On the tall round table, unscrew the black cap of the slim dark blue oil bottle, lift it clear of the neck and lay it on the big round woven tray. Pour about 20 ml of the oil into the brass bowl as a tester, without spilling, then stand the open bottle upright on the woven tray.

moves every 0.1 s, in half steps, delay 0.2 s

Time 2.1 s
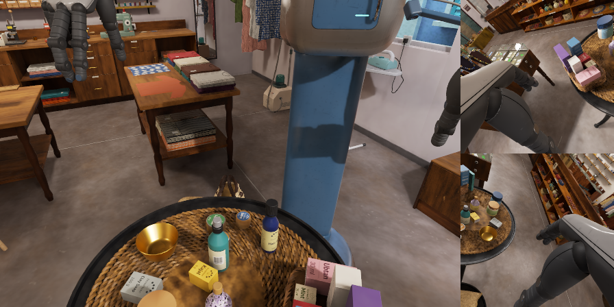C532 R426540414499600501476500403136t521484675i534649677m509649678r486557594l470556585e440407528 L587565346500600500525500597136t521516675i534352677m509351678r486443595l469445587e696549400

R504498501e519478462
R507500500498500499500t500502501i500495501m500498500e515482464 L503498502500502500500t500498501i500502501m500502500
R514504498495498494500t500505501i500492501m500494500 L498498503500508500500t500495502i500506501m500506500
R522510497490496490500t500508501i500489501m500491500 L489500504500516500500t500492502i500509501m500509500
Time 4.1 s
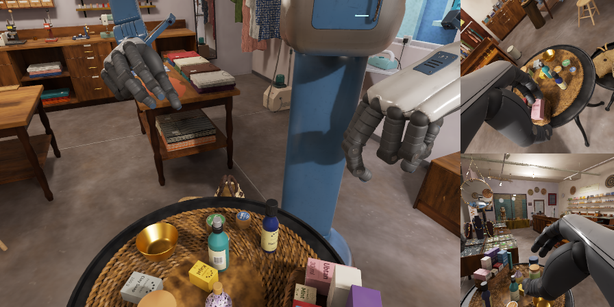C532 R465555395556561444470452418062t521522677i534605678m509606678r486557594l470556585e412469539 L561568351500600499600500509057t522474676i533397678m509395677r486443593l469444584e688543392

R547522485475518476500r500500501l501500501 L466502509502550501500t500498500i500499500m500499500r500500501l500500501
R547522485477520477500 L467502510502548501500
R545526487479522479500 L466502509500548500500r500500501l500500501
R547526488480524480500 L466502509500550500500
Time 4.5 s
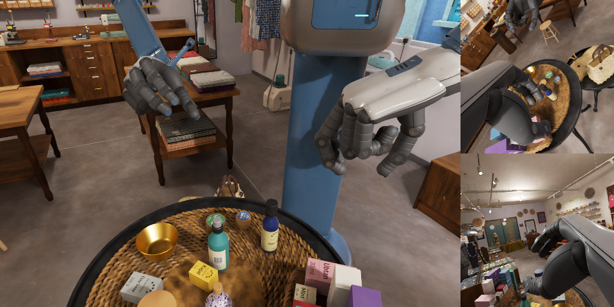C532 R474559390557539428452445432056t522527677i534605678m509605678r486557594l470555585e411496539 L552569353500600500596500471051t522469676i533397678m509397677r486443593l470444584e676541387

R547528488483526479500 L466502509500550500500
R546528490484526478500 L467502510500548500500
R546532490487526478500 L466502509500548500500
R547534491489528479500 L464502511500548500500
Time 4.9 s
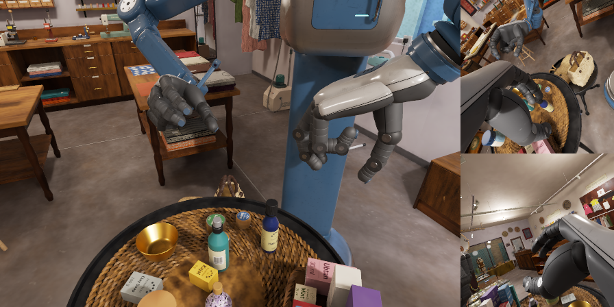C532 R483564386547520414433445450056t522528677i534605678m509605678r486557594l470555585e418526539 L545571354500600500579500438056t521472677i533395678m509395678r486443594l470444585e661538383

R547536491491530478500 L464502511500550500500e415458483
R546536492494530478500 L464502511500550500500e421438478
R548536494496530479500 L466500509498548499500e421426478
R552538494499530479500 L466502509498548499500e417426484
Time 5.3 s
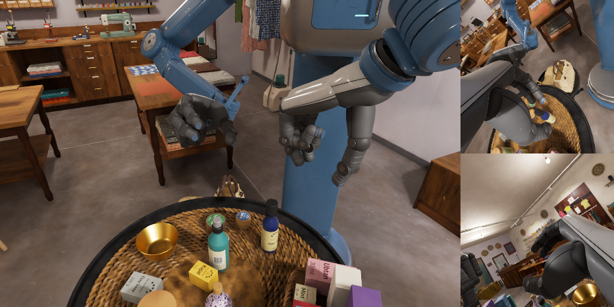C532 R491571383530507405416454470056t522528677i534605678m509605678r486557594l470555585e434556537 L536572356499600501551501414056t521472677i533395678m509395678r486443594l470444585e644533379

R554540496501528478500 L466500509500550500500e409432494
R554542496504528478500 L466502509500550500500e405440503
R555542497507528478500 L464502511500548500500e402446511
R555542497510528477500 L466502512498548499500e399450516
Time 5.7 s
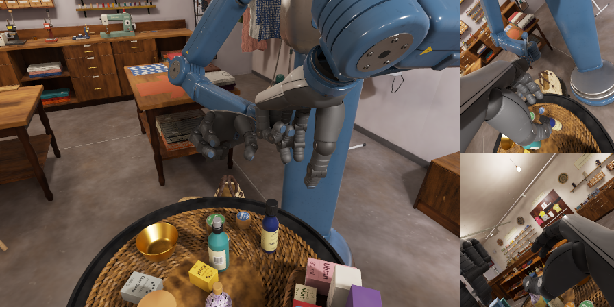C532 R500579381510503400406468490056t522528677i534605678m509605678r486557594l470555585e456578534 L529573357500600501516501401056t521472677i533395678m509395678r486443594l470444585e628518376

R560540498511528476500 L466500512497550500500e397444520
R562540497513526477500 L467506510497548500500e399448526
R564538498515524477500 L475520506498544499500e405472536
R559542495515522477500 L485538506498540499500e421500538
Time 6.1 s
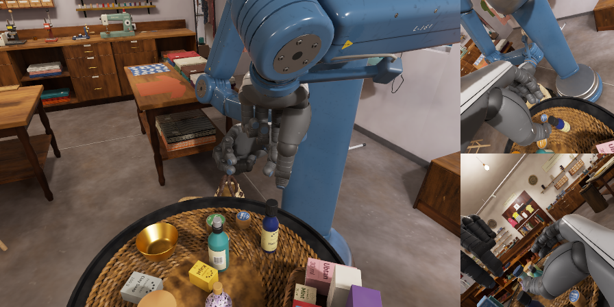C532 R511589380490509401401485509056t521528677i534605678m509605678r486557594l470556585e482594529 L521574359500600501480501402056t521472677i533395678m509395678r486443594l470444585e610507378

R547554485512518481500 L494546505498532499500
R531564479510512487500e547510455 L499546504497522500500
R514556478505506494500e510504460 L502536504497514500500
R502538481e498500473 L503524502498510499500
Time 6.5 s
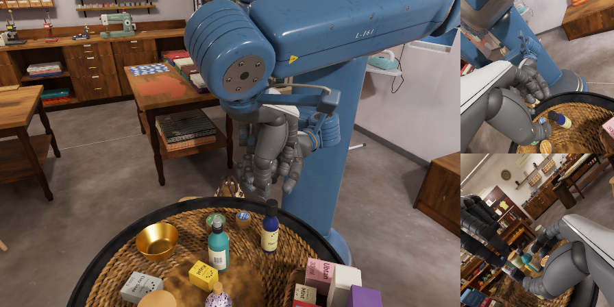C532 R521600378477520405403499523056t521528677i534605678m509605678r486557594l470556585e505601523 L517582360500600501455501411056t521472677i533395678m509395678r486443594l470444585e595505385

R496520492 L502510504
hold
R502496504
hold
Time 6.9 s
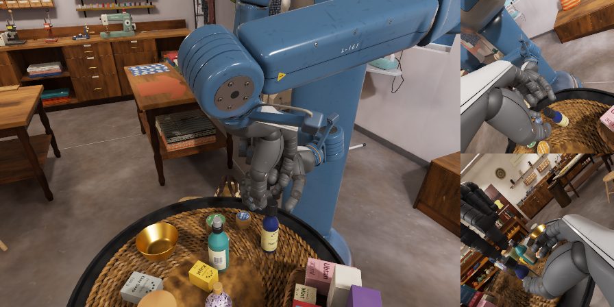C532 R520608375476522405403500525056t521528677i534605678m509605678r486557594l470556585e507601518 L517587359501600501449501414056t521472677i533395678m509395678r486443594l470444585e591507387

hold
hold
R503496500 L505498504
R504496501 L506496505
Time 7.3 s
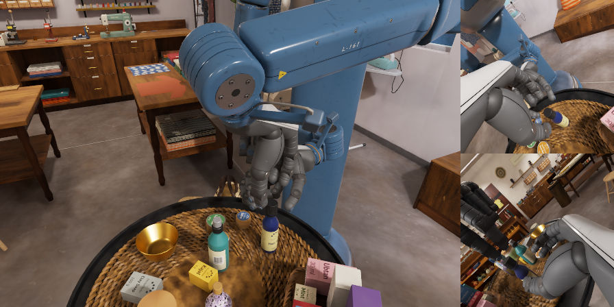C532 R521608375476522405403500524056t521528677i534605678m509605678r486557594l470556585e507601518 L517586360501600500449501414056t521472677i533395678m509395678r486443594l470444585e592507387

hold
hold
L505498504
L505498504
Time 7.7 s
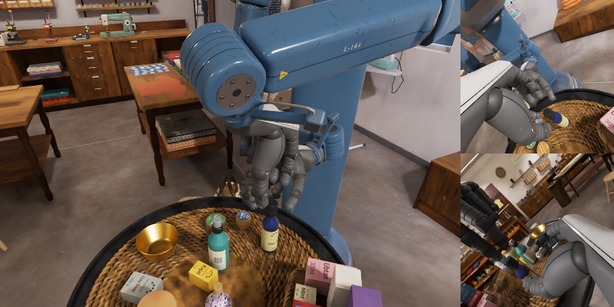C532 R521608375476522405403500524056t521528677i534605678m509605678r486557594l470556585e507601518 L518586360501600500449501414056t521472677i533395678m509395678r486443594l470444585e593507386

R502500494t500504500i500497500m500497500 L505504504t500496500i500503500m500503500
R500506480t500503500i500499500m500499500 L508516503500500503500t500494500i500506500m500506500
R497510465t501514498i499493499m500494499r500500497l500500497 L509528504t500494500i500510500m500509500
R496514456t500502500i500498500m500498500r499500500l500500499 L510534503t500495500i500505500m500504500
R496516456501500498500t500506499i500497499m500497499r500500499 L506534502t500496500i500505500m500504500
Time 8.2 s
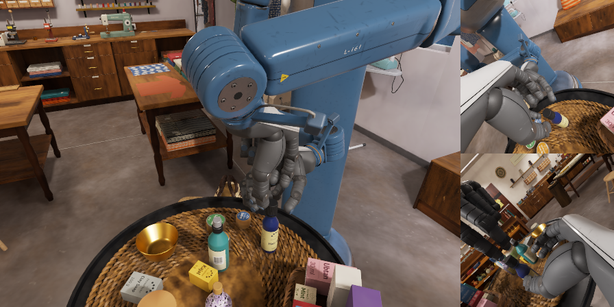C532 R521608373476522405403500524051t522530677i534603678m509603678r486557594l470556585e508601516 L518588360500600500449500414050t521469677i533398678m509397678r486443594l470444585e593508386

R496514462t499496501i501500501m500500501r500500502l500500501e500498460 L505532504t500496500m500503500
R499508474 L504522505m500501500
R500502490 L504508505t501489498i499506499m500505499r500500497l500500497
Lt500499500i500501500m501500500r499500500l501500500
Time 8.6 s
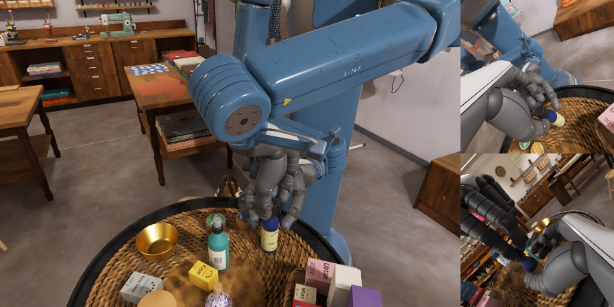C532 R519612363476522405403500525042t522536676i533600677m509600677r486557593l470556584e509601509 L519596360500600501449501414038t522463677i533405678m509404678r486443594l470444585e593512387

Rt500499500 L505496504i500499500m500501500r500500501
hold
hold
hold
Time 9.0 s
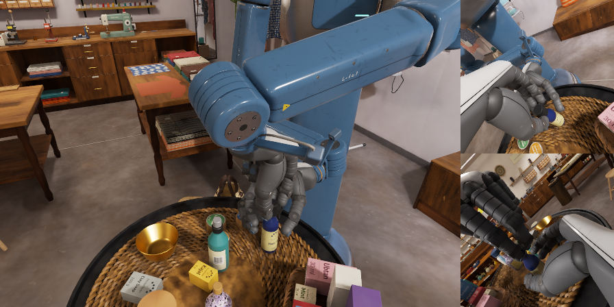C532 R519613362476523406403500525045t521533677i534600679m509600678r486557594l469556584e509601507 L518597360500600501449500414032t522459676i533408678m509406677r486443593l470444584e593513388

R502498501
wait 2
Rt500502500i500497500m500498500 Lt500498500i500501500
Rt500505500i500493500m500494500 Lt500495500i500504500m500504500
Rt500505500
Rt500505500i500493500m500494500 Lt500495500i500505500m500504500
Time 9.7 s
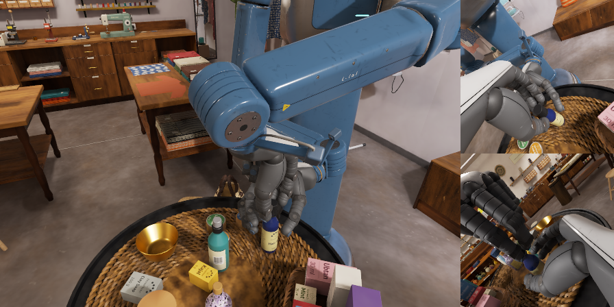C532 R519613362476523406403500524045t521533677i534599679m509600678r486557594l469556584e509601507 L518597360500600501449500414034t522461677i533406678m509406677r486443594l470444585e593513388

Rt500504500i500493500m500494500 Lt500496500i500505500m500504500
Rt500504500i500493500m500494500 Lt500496500i500505500m500504500
Rt499500500i500498500m500494500 Lt500496500i500505500m500504500
Rt501510498i499494498m500496498r500500499l501500499 Lt499496500i500505500m500504500
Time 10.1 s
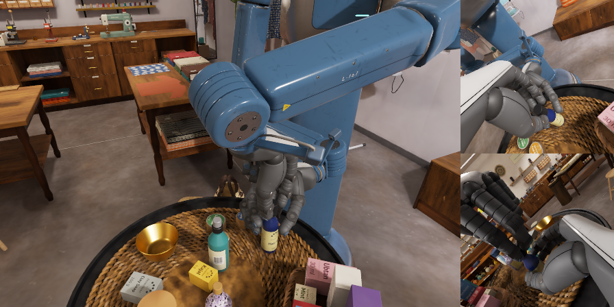C532 R519613362476523406403500524031t522539677i534591679m508592678r486557594l469556584e509601507 L518597360500600501449500414022t522455677i533412678m509411678r486443594l470444585e593513388

Rt502522494i498489496m500492496r500500496l501501497 Lt499501500i500500499m500504501
Rt503533489i497484494m500488493l501501496 Li500499499m500504500
Rt503531490r500500496l501501496 Lt501489497i499506498m500503498r500500498l500500499
Rt503531490i497483495m499486495r500500496l501501497 Lt502478493i498511497m500506496r500500496l500500496
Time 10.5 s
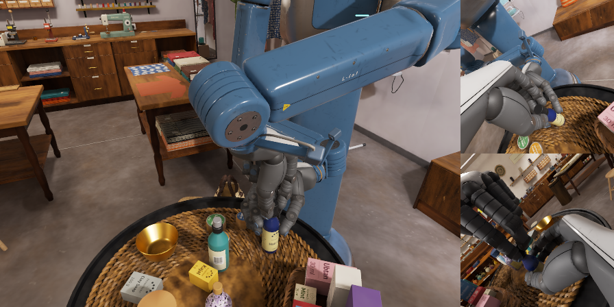C532 R519613362476523406403500524028t522539677i534588678m509589678r486557592l470556583e509601507 L519597360500600501449500414017t521453677i534415678m509415678r486443594l470444585e593513388

Rr500500496l501501497 Lr500500496l501500496
Rr500501496l500501497 Lt502478493i498511497m499508496r500500496l501499496
Rr500501496l500501497 Lr500500496l501499496
Li498512496r500500496
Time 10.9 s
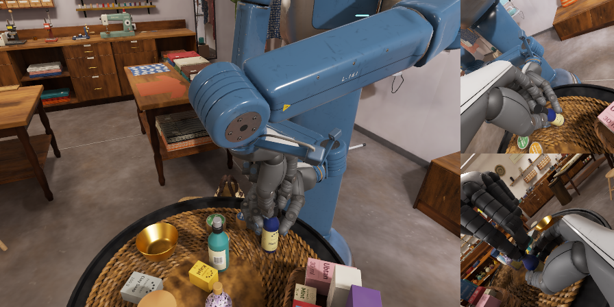C532 R519613362476523406403500524026t521541677i534588679m509589678r486557587l470557578e509601507 L518597360500600501449500414014t521451676i534416678m509416677r486443591l470444581e592513388

Rr500501496l500501497 Li498512496r500499496l500499497
Lt503480493r500499496l500499497
hold
Rr499502498l500501498 Lm500508497r499499496l500499497
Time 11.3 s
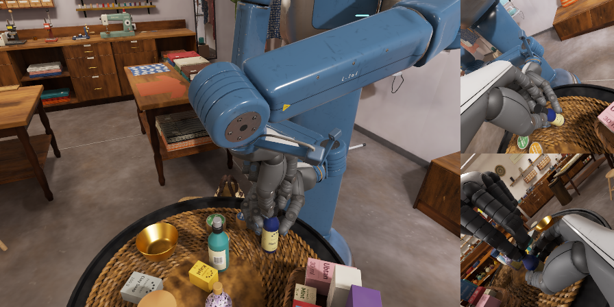C532 R519613362476523406403500524026t521540677i534588679m508589678r486558583l470558575e509601507 L518597360500600501449500414013t521450676i534416678m508416677r486443586l470443577e592513388

L504496505
hold
Lr500498498l500499498
hold
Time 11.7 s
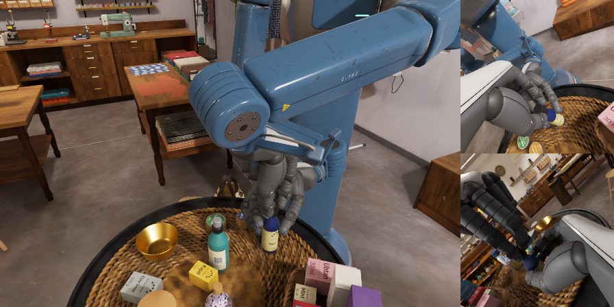C532 R519613362476523406403500525026t521540677i534588679m508589678r486560580l469560572e509601507 L518597360500600501449500414013t521450676i534416678m508416677r486442581l469442574e592513388

hold
L505496504499486502500r499498499
L505496504499472502500
L506496502500462500500t503478493i498513496e520504490
L506496502500454500500t504480493i498512496
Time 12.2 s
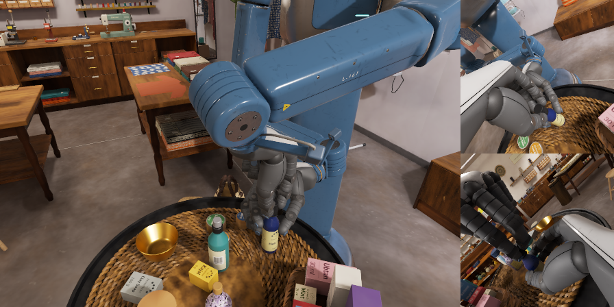C532 R519613362476523406403500524026t521541677i534588679m508589678r486560580l469560572e509601507 L518597360500600500453500412013t521450676i534416678m508416677r486440579l469441572e594513387

L504496501500450503500t505478493m500510496
L506496502500448503500t506475492i497512496m500511495
L506496502500448503500t508473490i496513495m500513494
L503496502500450503500t510471490i496514495m499514494e556512482
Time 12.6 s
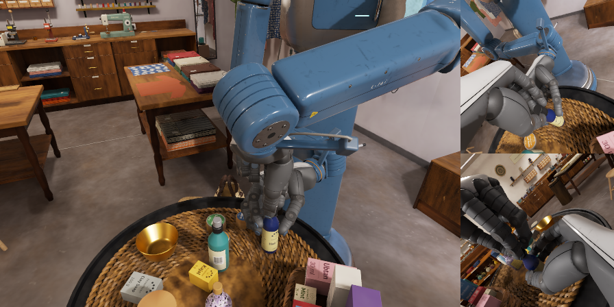C532 R519613362477523405403500524026t521541676i534588679m509590678r486560580l469560572e509601507 L519597360500600499482499402012t518450676i534418678m509415678r485439579l469441572e602515383

L503496502500458503500m499515493
L503496502500466503500
L503496502500480503500
R500498503 Lt507471489m499512494
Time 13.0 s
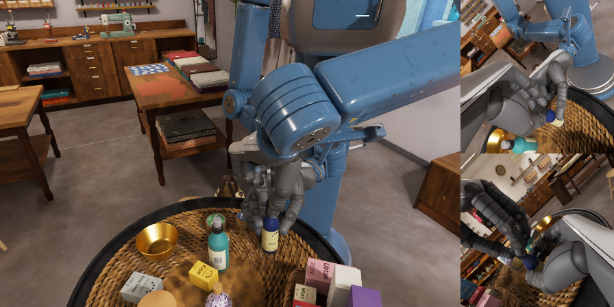C532 R519613362477523405403500524026t521541676i534588679m509590679r486560580l469560572e509601507 L519597360501600499517499401012t519450676i534418678m509415678r485439579l469441572e615517379

L503498502500500503500
hold
L503496502500496500500
L503496502500476500500
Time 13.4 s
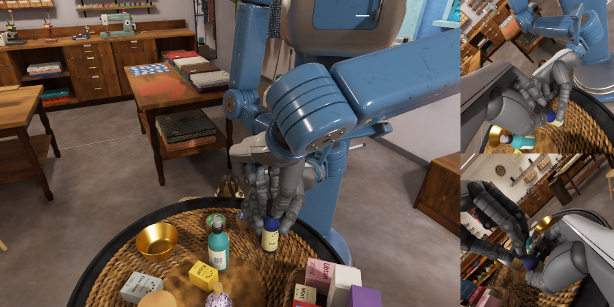C532 R519613362476523406403500524026t521541676i534588679m509590678r486560580l469560572e509601507 L519597360500600500526500403012t521450676i533417678m508416677r485439579l469441572e619518378

L503496502499452502500e554512488
L504496501499430502500
R504498501 L506496502499418502500e598510487
L505496504500418503500t505471489i497516493
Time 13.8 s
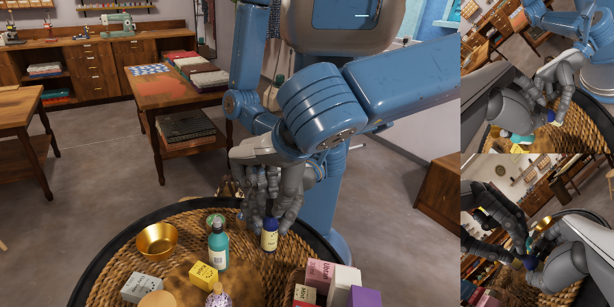C532 R519613362476523405403500524026t521541676i534588679m509589678r486560580l469560572e509601507 L519597360501600499542499409012t522450676i533417678m508416677r485439579l469441572e625520377

L503496502499424504500e586486490
R500498503 L502496504499428504500
L499494504499438504500e556472492
L499496504499446504500
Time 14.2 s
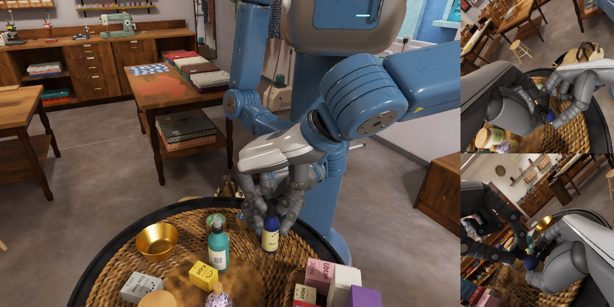C532 R519613362476523406403500524026t521541676i534588679m508589678r486560580l469560572e509601507 L519597360502600500585498447012t522450676i534417678m508417677r485439579l469441572e644519374

L499494504498450503500
L499496504498450503500e519462492
L499496504499452502500
L502494504499454502500
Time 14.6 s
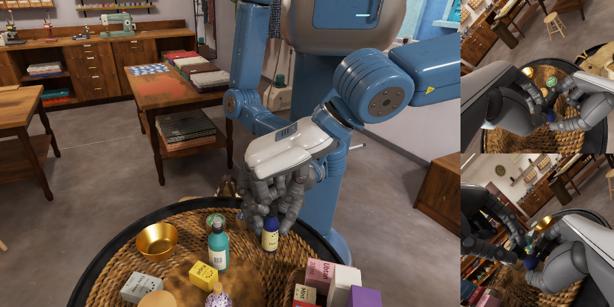C532 R519613362476523406403500524026t521541676i534588679m509589678r486560580l469560572e509601507 L519597361501600500599499486012t522450676i534417678m508417677r485439579l469441572e653512373

L502496504499452502500
L500496503499452502500
L499496504498446499500e492520504
L499496504498440499500
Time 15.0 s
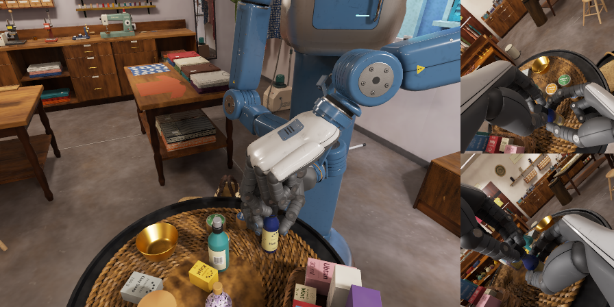C532 R519613362476523406403500524026t521541676i534588679m508589678r486560580l469560572e509601507 L519597361500600500598500522012t522450676i534417678m508417677r485439579l469441572e656508372

L498496503498436499500
L499496502498428499500
L498496503498416499500e437540510
L498496503497406498500t504472490i497517494m500511496
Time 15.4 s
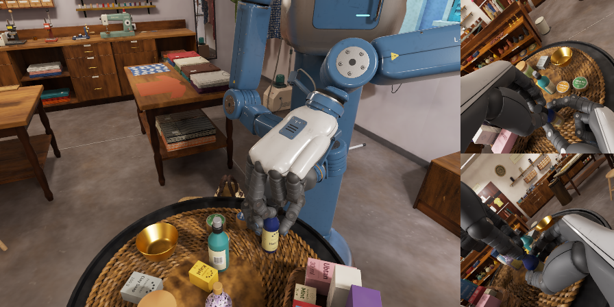C532 R519613362476523406403500524026t522541676i534588679m509589678r486560580l469560572e509601507 L519597361500600501580499560012t522450676i534417678m508417677r485439579l469441572e654515373

L498494503498402496500e401538518
L496494505498402496500
L498496503499402494500e384536530
L499498504499402494500
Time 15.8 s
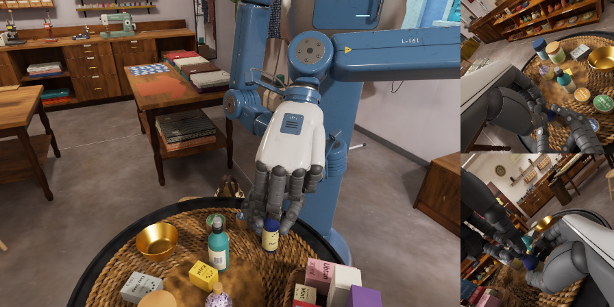C532 R519612362476523406403500525026t521541676i534588679m509589678r486560580l469560572e509601507 L519596361498600501526499597012t521450676i534417678m508416678r485439579l469441572e640524376

L499496504500402493500e383498529
L501496506500402493500e384454517
L502494501499402494500e391436515
R503498502500498500500 L502494501501402496500e399430516
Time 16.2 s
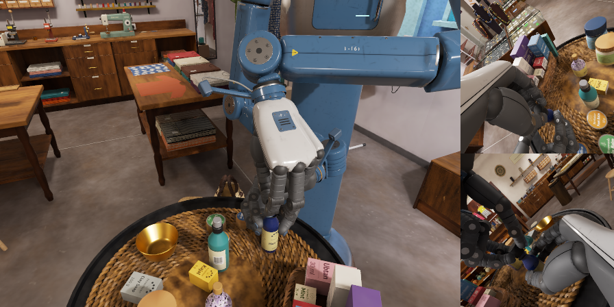C532 R519613362476523406403500525026t522541676i534588679m509589678r486560580l469560572e509601507 L518596361498600501456498590012t521450676i534417678m508416678r485439579l469441572e619530382

L503494502502402497500e405430519
L503492502504412498500e423442519
L503492502504430498500e444466520
L503494502504456498500e464486518
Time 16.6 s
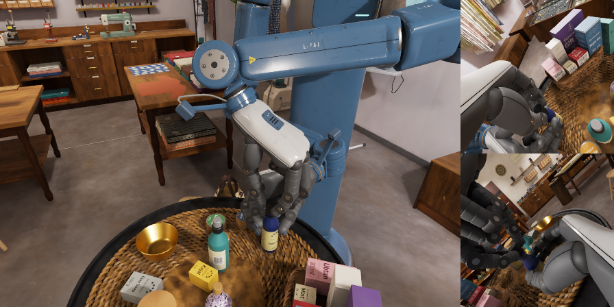C532 R519613362477523405403500524026t521541676i534588679m509589678r486560580l469560572e508601507 L518596360499600499408499538012t521450676i534417678m508416678r485439579l469441572e600516385

hold
L505498504503496500500
hold
Rt502529491i498484494r500501499
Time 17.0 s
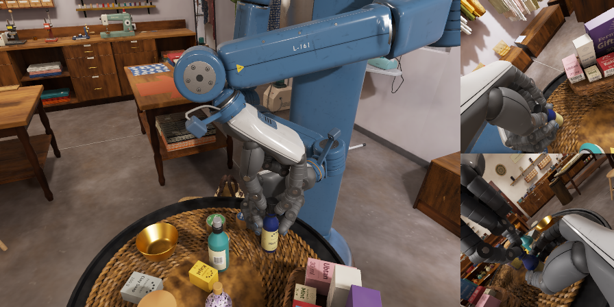C532 R519613362477523405403500524026t521541676i534588679m509589678r486560580l469560572e508601508 L518596360500600500400500504012t521450676i534417678m508416678r485439579l469441572e593512388

R502498501t502525493i498485495m500488495 L503488502500504500500t504477492i497515494m500510495
Rt502523494i498487496m500489496 L503474502500508500500t504479493i497514495m500508496e501480496
Rt501521494i498488496m500490496 L503458502500516500500t504481494i497513495e503464490
Rt501520495i498489497m499491496 L503448502500526500500t504482495m500507497e511456486
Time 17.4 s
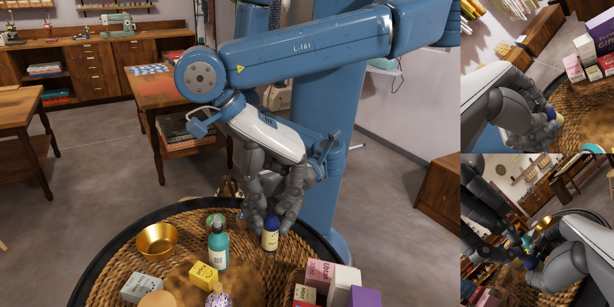C532 R519613362477523405403500524027t521541677i534588679m509589678r486561579l469560572e508601508 L518595360500600500400500504012t521450676i534417678m508416678r485439579l469441572e593512387

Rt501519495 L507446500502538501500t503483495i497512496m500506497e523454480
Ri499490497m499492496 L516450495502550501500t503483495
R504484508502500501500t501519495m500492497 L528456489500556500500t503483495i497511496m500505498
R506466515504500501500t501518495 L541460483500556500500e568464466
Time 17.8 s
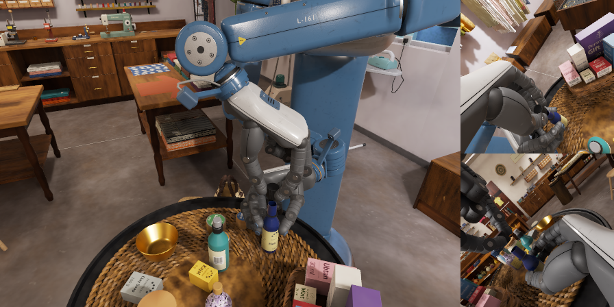C532 R519613362477523405403500524027t521540677i534588679m509589678r486561579l469560572e508601508 L518586360500600500403500523013t522451677i534418678m508416677r485439579l469441572e596503383

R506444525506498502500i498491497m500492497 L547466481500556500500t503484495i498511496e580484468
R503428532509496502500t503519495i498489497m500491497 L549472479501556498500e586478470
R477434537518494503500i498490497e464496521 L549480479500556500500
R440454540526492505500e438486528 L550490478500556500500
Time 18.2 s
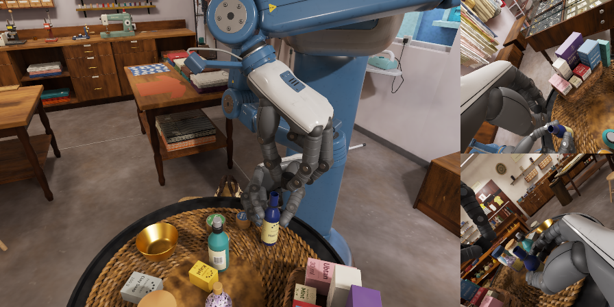C532 R519607365478526406403499523026t520540677i535587678m509589678r486561579l469560572e508601510 L525578357500600501421500561013t522451677i533417678m508416677r485439579l469441572e611495376

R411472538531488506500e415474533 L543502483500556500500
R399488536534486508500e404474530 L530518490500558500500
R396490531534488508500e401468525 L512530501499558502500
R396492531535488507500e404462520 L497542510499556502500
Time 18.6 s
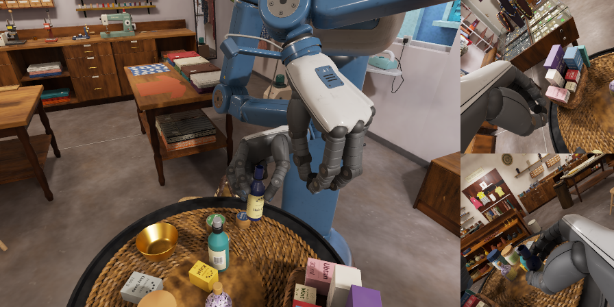C532 R509598373482542411402493516026t521540677i534586678m509589678r486561579l469560572e496599517 L535576352501600501453500588013t522451677i534417678m508416677r485439579l469441572e629488371

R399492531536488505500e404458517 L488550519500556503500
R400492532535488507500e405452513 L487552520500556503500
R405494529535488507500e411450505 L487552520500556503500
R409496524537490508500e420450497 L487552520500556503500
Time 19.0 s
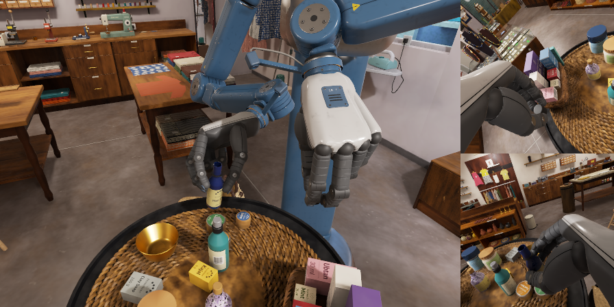C532 R487598380488564424401486504026t521540677i534586678m509589678r486561579l469560572e474591523 L535584353502600500494500600013t522451677i534417678m508416677r485439579l469441572e640487370

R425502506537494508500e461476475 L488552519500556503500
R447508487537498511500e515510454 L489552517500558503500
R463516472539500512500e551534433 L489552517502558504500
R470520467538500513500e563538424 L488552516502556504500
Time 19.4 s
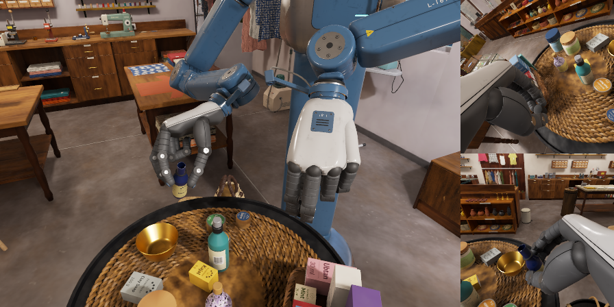C532 R467600385490581442402482492026t521540677i534586678m509589678r486561579l469560572e458581524 L532596357503600500536499593013t522451677i534417678m508416677r485439579l469441572e646490370

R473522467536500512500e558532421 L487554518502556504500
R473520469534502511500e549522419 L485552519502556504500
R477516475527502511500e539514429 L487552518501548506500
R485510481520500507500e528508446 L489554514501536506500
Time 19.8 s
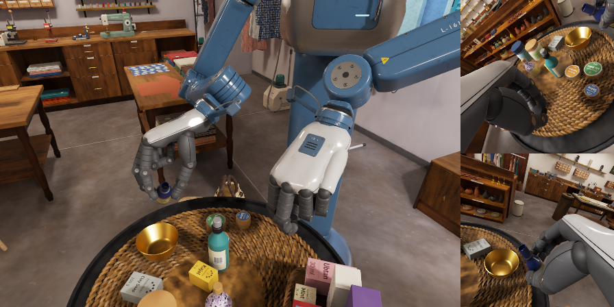C532 R459605380484593467404478485026t521540677i534586678m509589678r486561579l469560572e469588511 L529607360503600500572498570013t522451677i534417678m508416677r485439579l469441572e648492370

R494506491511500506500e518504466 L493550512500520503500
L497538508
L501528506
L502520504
